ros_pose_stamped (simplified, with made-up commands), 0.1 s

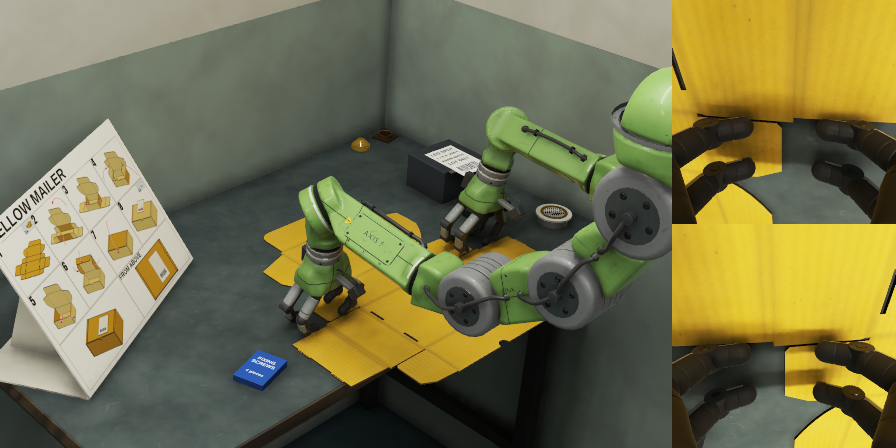R 644 -198 805, 16 13 -98, 1 99 14, 46, tips 18 -31 130, 18 31 131, -18 31 131, -18 -30 130. L 655 175 805, 16 -14 -98, 5 99 -13, 45, tips 18 30 130, 18 -30 131, -18 -30 131, -18 31 130. Base. Camera -433 1244 1876, 61 -61 -50, -70 -72 3
right_pose: {position: {x: 0.6440, y: -0.1979, z: 0.8046}, orientation: {x: 0.009, y: 0.994, z: 0.067, w: 0.080}}
right_gripper: {position: 0.0456}
right_thumb: {thumb_x: 0.0184, thumb_y: -0.0310, thumb_z: 0.1301}
right_index: {index_x: 0.0184, index_y: 0.0306, index_z: 0.1307}
right_middle: {middle_x: -0.0184, middle_y: 0.0306, middle_z: 0.1307}
right_ring: {ring_x: -0.0184, ring_y: -0.0305, ring_z: 0.1303}
left_pose: {position: {x: 0.6546, y: 0.1751, z: 0.8047}, orientation: {x: 0.018, y: 0.994, z: -0.068, w: 0.081}}
left_gripper: {position: 0.0447}
left_thumb: {thumb_x: 0.0184, thumb_y: 0.0303, thumb_z: 0.1300}
left_index: {index_x: 0.0184, index_y: -0.0304, index_z: 0.1307}
left_middle: {middle_x: -0.0184, middle_y: -0.0304, middle_z: 0.1307}
left_ring: {ring_x: -0.0184, ring_y: 0.0305, ring_z: 0.1301}
base: {forward: 0.0000, left: 0.0000, turn_left: 0.000}

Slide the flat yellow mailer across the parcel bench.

right_pose: {position: {x: 0.6358, y: -0.1946, z: 0.8027}, orientation: {x: -0.002, y: 0.995, z: 0.069, w: 0.078}}
right_gripper: {position: 0.0457}
right_thumb: {thumb_x: 0.0184, thumb_y: -0.0310, thumb_z: 0.1312}
right_index: {index_x: 0.0184, index_y: 0.0308, index_z: 0.1304}
right_middle: {middle_x: -0.0184, middle_y: 0.0308, middle_z: 0.1304}
right_ring: {ring_x: -0.0184, ring_y: -0.0301, ring_z: 0.1304}
left_pose: {position: {x: 0.6378, y: 0.1775, z: 0.8024}, orientation: {x: 0.009, y: 0.994, z: -0.070, w: 0.079}}
left_gripper: {position: 0.0459}
left_thumb: {thumb_x: 0.0184, thumb_y: 0.0309, thumb_z: 0.1305}
left_index: {index_x: 0.0184, index_y: -0.0307, index_z: 0.1304}
left_middle: {middle_x: -0.0184, middle_y: -0.0307, middle_z: 0.1304}
left_ring: {ring_x: -0.0184, ring_y: 0.0301, ring_z: 0.1302}
base: {forward: 0.0001, left: 0.0000, turn_left: 0.000}
